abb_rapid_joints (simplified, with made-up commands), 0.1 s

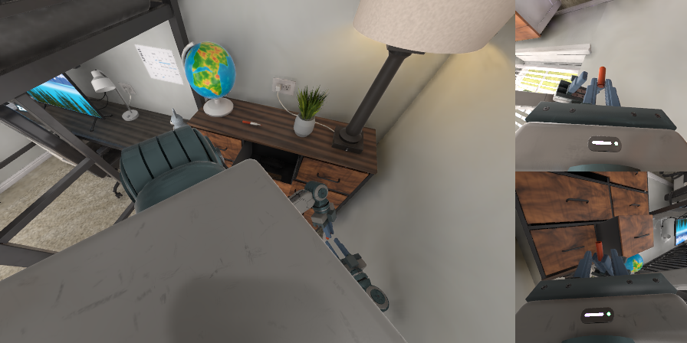R joints -7 -9 85 67 -72 -92, 441 29 881, 24 93 -28, -96 28 9, 34. L joints 1 -5 95 38 -95 -68, 455 64 895, 0 -68 -73, 95 23 -22, 14. Torso joints 940. Camera 92 61 1640, 31 48 -82, 84 -54 0
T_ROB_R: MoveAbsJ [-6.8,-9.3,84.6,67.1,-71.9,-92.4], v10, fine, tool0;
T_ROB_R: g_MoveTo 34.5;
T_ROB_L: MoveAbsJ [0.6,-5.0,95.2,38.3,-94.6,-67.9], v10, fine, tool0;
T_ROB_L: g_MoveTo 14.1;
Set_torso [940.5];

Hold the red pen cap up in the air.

T_ROB_R: MoveAbsJ [-6.9,-9.3,84.6,67.2,-71.9,-92.4], v10, fine, tool0;
T_ROB_L: MoveAbsJ [-0.1,-8.5,97.1,34.2,-96.5,-67.8], v200, fine, tool0;
T_ROB_L: g_MoveTo 0.5;
